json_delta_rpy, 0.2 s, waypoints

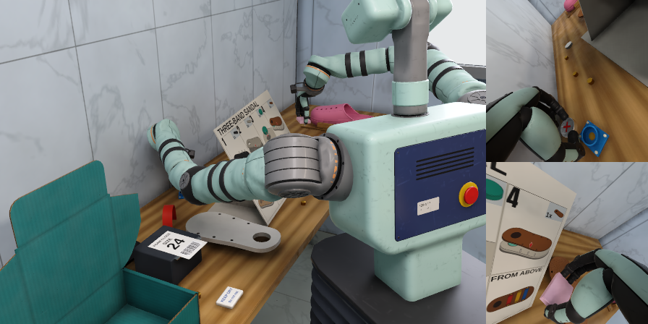R 671 -148 196, 0 0 -100, 97 -24 0, 41, tips 13 11 105, 20 65 105, 5 64 105. L 694 261 58, 0 0 -100, -81 58 0, 11, tips 15 -22 91, 14 -55 92, 5 -37 57. Base. Camera -615 648 695, 84 -38 -40, -42 -91 -2

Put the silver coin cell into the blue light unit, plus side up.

{"right": {"position": {"x": 0.1, "y": 0.0, "z": -0.2}, "rotation": {"roll": 0.0, "pitch": 0.1, "yaw": 0.0}, "grip": 0.33, "thumb": {"thumb_x": -1.0, "thumb_y": 10.0, "thumb_z": -1.0}, "index": {"index_x": -0.8, "index_y": -3.7, "index_z": 0.1}, "middle": {"middle_x": -0.1, "middle_y": -5.9, "middle_z": -1.3}}, "left": {"position": {"x": 0.5, "y": -0.1, "z": -0.1}, "rotation": {"roll": 0.0, "pitch": 0.0, "yaw": 0.1}, "grip": 0.09, "thumb": {"thumb_x": 0.3, "thumb_y": -2.6, "thumb_z": -1.1}, "index": {"index_x": 1.0, "index_y": 3.8, "index_z": -1.3}, "middle": {"middle_x": 0.0, "middle_y": 0.0, "middle_z": 0.3}}, "base": {"forward": 0.1, "left": -0.1, "turn_left": 0.0}}
